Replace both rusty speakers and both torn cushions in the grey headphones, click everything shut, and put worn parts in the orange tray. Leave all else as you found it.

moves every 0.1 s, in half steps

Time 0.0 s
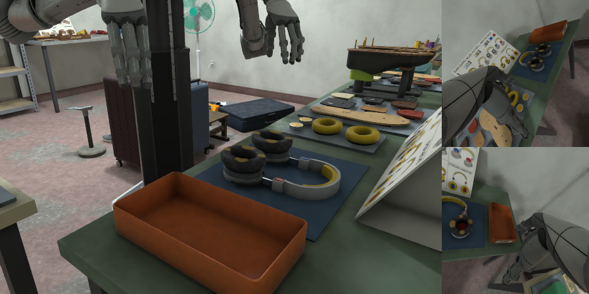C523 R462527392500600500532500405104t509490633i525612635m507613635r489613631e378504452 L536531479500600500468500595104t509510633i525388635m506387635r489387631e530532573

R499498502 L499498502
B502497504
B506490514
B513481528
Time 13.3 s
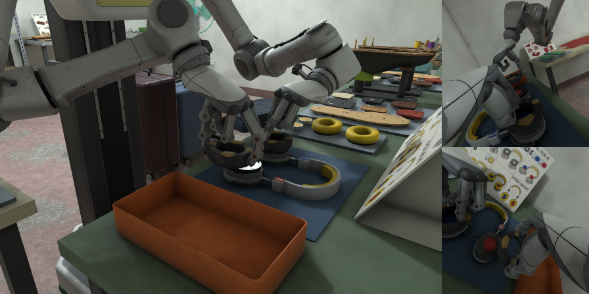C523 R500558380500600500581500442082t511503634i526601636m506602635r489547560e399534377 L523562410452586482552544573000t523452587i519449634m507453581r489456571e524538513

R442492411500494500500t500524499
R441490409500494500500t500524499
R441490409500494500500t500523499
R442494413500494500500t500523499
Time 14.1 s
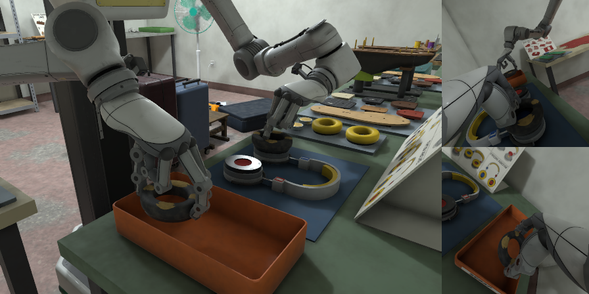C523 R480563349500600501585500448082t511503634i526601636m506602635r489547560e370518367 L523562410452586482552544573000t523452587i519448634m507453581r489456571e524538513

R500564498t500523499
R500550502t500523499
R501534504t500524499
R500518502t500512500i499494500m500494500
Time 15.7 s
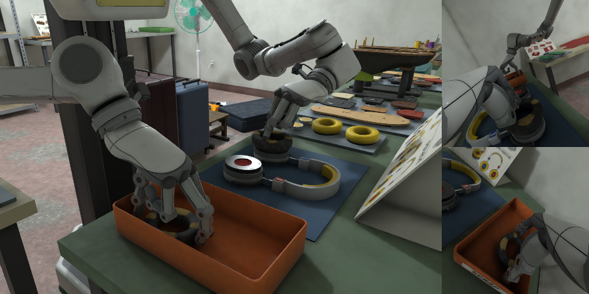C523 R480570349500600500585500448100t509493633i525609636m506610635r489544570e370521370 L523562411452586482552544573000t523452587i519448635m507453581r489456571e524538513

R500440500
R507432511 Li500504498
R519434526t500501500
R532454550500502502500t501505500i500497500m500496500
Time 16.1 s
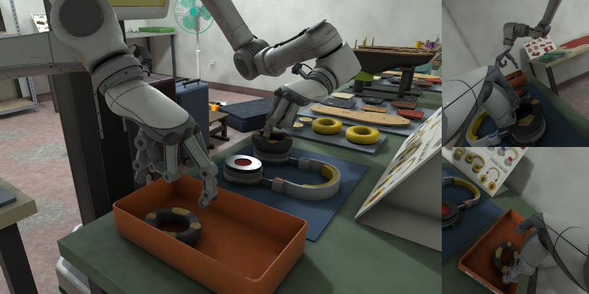C523 R482556353501600500585499447099t509494633i525609636m506610635r489544571e371517366 L523562410452586482552544573000t523452586i518448634m507453581r489456571e524538513

R548480573500506502500i500495500m500495500 Li500505498
R557496585500506500500t500503501i500499500m500499500
R558500589500506500500t500509501i500496500m500496500r500500499 Li500506498
R556504589500506502500t500501500i500499500m500498500r500500501e583542528 Li501507497
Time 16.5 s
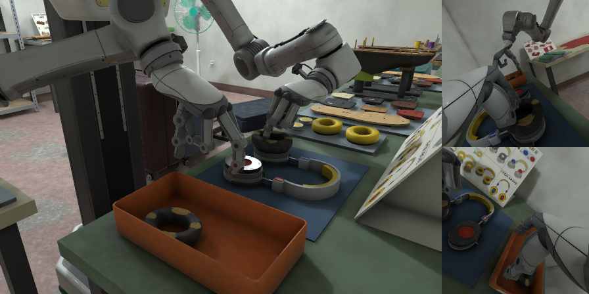C523 R494555371500600500582500443087t510501634i525604636m506605635r489544571e386526370 L523562411452586482552544573000t523452586i518448635m507453581r489456571e524538513

R556512587500506502500e582538532 Li501506498
R555520584500504500500t499496499r500500501e577538539 Li500505498
R552524580500504500500e570536543 L499520502
R542524566500504500500
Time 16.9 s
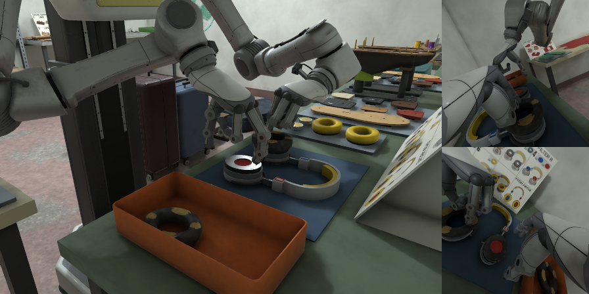C523 R505560389500600500580500440089t510498633i525604636m506604635r489544572e402534378 L523562411452586482552544573000t523452586i518448635m507453581r489456571e524538513

R532518548 Li501506498
R517512527500502500500 Li501507497
R507504511
R500500502
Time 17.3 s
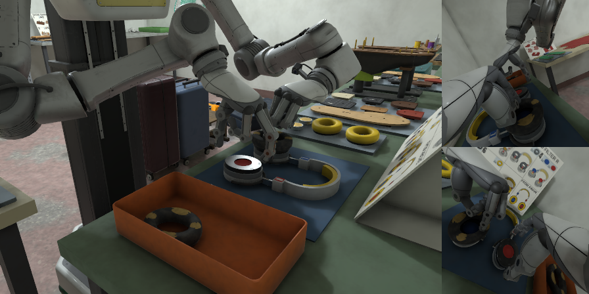C523 R509562394500600500579500439089t510498633i525604636m506604635r489544572e408537383 L523562410452586482552544573000t523452586i518448635m507453581r489456571e524538513

Li500506498
Li500504499
R500514498 Li500505498
R499534496t500502500i500501500 Li501506498
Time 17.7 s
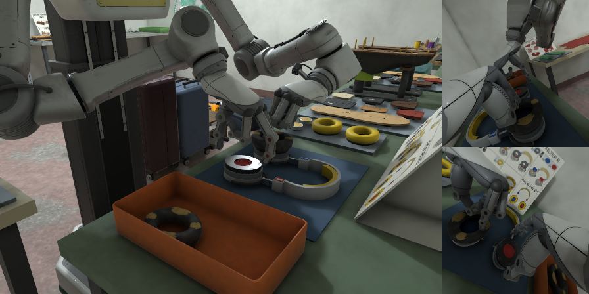C523 R508564393500600500579500439089t510498633i525604636m506604635r489544572e408538383 L523562411452586482552544573000t523452586i519448634m507453581r489456571e524538513

R499544496t501505500i500497500m500496500 Li500505498
R500540498t501508500i500494499m500492500 Li501506498
R500528500t502510500i500490499m500490500 Li500504498
Rt501506500i500490500m500494500 Li500505498
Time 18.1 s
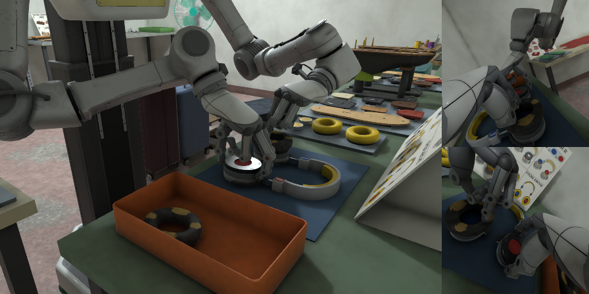C523 R508571393500600500579500439074t511506633i525596635m506596635r489544572e405539385 L523562410452586482552544573000t523452587i519449634m507453581r489456571e524538513

Rt500501500i500495500m500495500 Li500504499
Rt500509501i500495501m500497500r500500499
Rt501521499i499490500m500491499r500500497
Rt502533496i499485500m500486498 Li500505498
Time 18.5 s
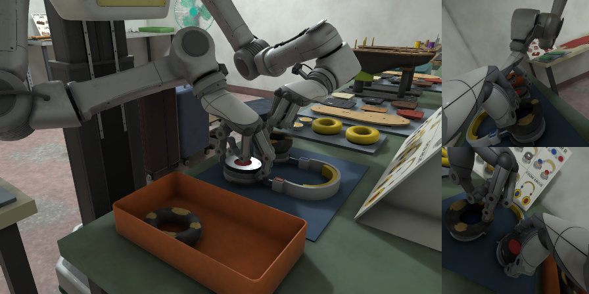C523 R508571393500600500579500439072t512507634i525595635m506595635r489544570e405539385 L523562411452586482552544573000t523452586i518448635m507453581r489456571e524538513

Rt502533496i499483500m500485498r500500497
R500496500t502533495i499482499m500484497r500500497
R502492500t502532495r500500497
R502490501t502532496r500500497
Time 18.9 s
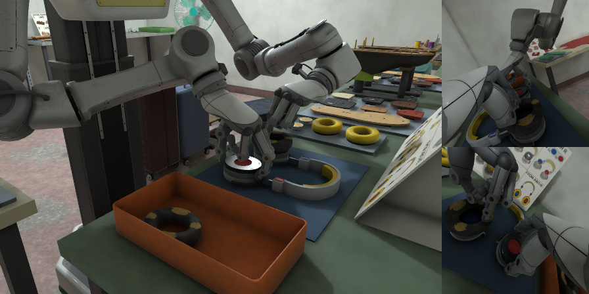C523 R508571393499600500579501439070t512508634i526595635m506594635r489544566e405539385 L523562410452586482552544573000t523452586i518448635m507453581r489456571e524538513

R500488502t502532495r500501497 Li501506498
R500486500t502533495m500485498r500501497
R500484500t502533495r500501497e505492488
R500478500t502533495r500501497
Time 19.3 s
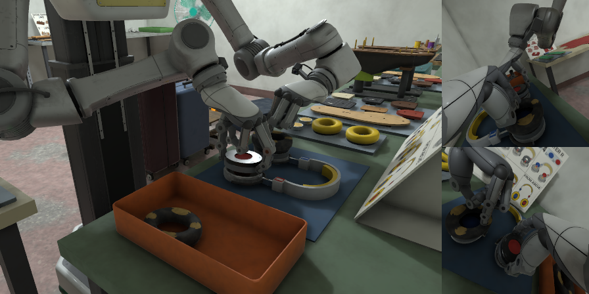C523 R508567393500600500579500439070t512508634i526595635m507594635r489545562e406538384 L523562411452586482552544573000t523452586i519448635m507453581r489456571e524538513

R500480500t502533495i498483499
Rt502533495r500501498
Rt502533495r500501499
Rt502533495
Rt502533495
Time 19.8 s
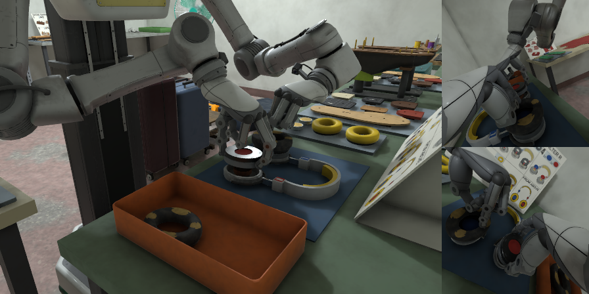C523 R508565393500600500579500439070t512508634i526595635m507594635r489546560e407538383 L523562410452586482552544573000t523452586i519448635m507453581r489456571e524538513

R504496489t502530496i498484499m500487498 L499506502
R510492473t502528497i498485500 L500486502
R517492449t502526497i498486500m500488499 L525474492
R524494427t502525498m500489499 L559472480i500501500
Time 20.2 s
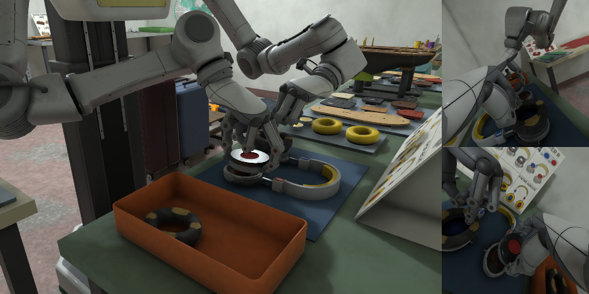C523 R511564385499600500579501439071t512508634i526595636m507595635r489546560e407536380 L527559409453586483552543574000t523452587i519452633m507453581r489456571e526537512

R531496413t502524498i498487500 L581488470i500498501
R533498406500500498500t502523498 L589504468
R529506413t502523498m500489499e513470468 L566528476i500498501
R522520429t502523498 L529552491i499498501
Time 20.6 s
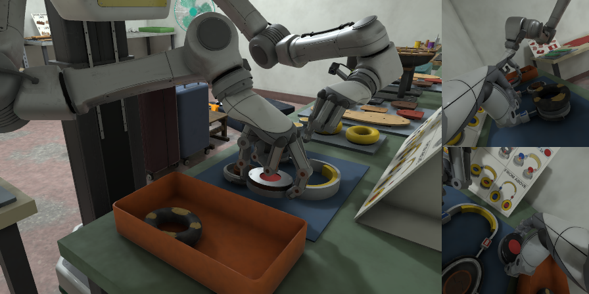C523 R518566366499600500579501439071t512508634i526595636m506595635r489546560e410530373 L543563403452586484552543573000t523452587i519449634m507453581r489456571e534527501

R514530454t502523498 L504554501
R504540481t502523498m501490499 L497538503
R500536498t501522498 L497524503
R499526502t501521499i499488500 L499522502
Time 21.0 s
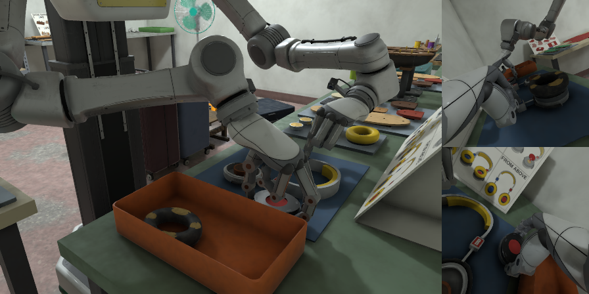C523 R520573361500600500579500439071t512508634i526595636m507595635r489546560e411530374 L543570403452586483552543573000t523452586i519448635m507453581r489456571e533527498

R500514502t501510500i499494500m500495500 L499518504i500501500
Rt500501500i499500500m499500500
Rt500499500i500501500m499501500 L498518500
Ri500501500m500501500
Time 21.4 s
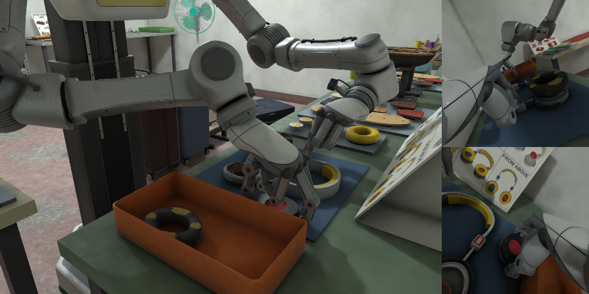C523 R520574361500600500579500439075t511505634i526597636m506596635r489546560e411530375 L543570403452586482552544573000t523452586i519448635m507453581r489456571e533526498

Ri500501500m500501500 Li500501500
R500498500t500499500i500502500m500502500
Rt499495500i500505500m500506500r500499501
Ri500505500r500498505
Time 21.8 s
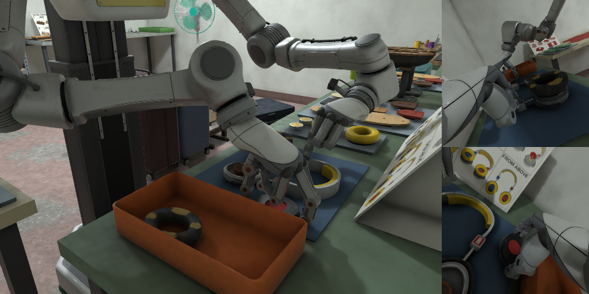C523 R520574361500600500579500439082t511502634i526600636m506600636r489546561e411530374 L543570403452586482552544573000t523452586i519448635m507453581r489456571e533526498

R500490500i500503500m501503500r500499506
R500474502t500499500i500499500m501500500r500500507
R499456513t500501500r500499506 Li500502499
R496444528t500499500i500501500m500501500
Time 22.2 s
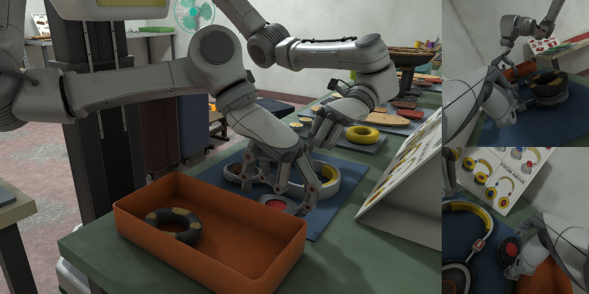C523 R519567363501600500579500439084t510501634i526601636m507601635r489544569e411529373 L543570403452586482552544573000t523452586i519448635m507453581r489456571e533526498

R494452559t499495500i500505500m500505500r500499503
R493470590t499492500i500508500m500508500e512514518 Li499501500
R491482609t499493500m500508500e517522529 Li499500500
R490486611i500504500e521526536
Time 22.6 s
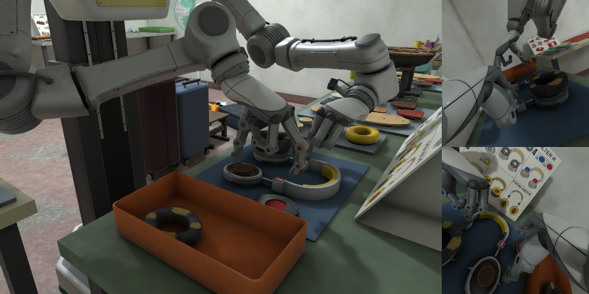C523 R517561382501600500579499439101t509492634i526609636m507610636r489544571e413532377 L543570403452586482552544573000t523452586i518447635m507453581r489456571e533526498

R494486612e529526543 Li500504499
R500484611e538524547
R515484605e553520549
R532484599e569512549 Li500502499
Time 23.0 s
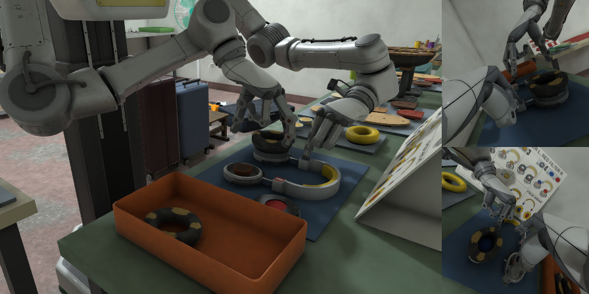C523 R519557405501600500579499439102t509492634i526610636m507611636r489544571e420537387 L543570403452586482552544573000t523452586i519449634m507453581r489456571e533526498

R539486579
R537490553 Li499500500
R523494527
R509498510
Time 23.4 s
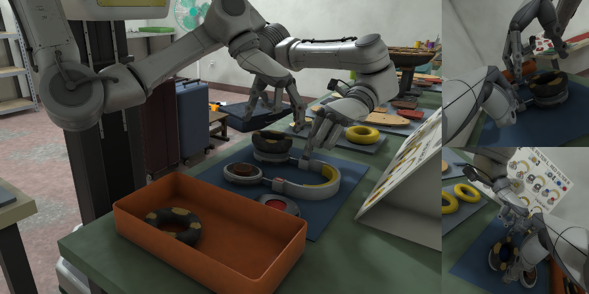C523 R525555415500600500579500439102t509492634i526610636m507611636r489544571e432538394 L543570403452586482553544573000t523452587i518448635m507453581r489456571e533526498

hold
Li500502499
hold
Li500501500
R500504500 Li499500500
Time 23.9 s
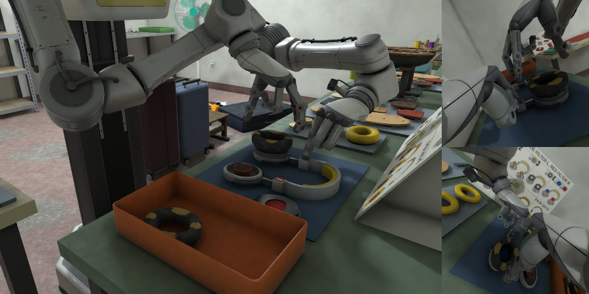C523 R525555415500600500579500439102t509492634i526610636m507611636r489544571e432538394 L543570403452586482552544573000t523452587i519448634m507453581r489456571e533526498

R500516500
R500528500
R500538498
R500540498t500502500m500498500
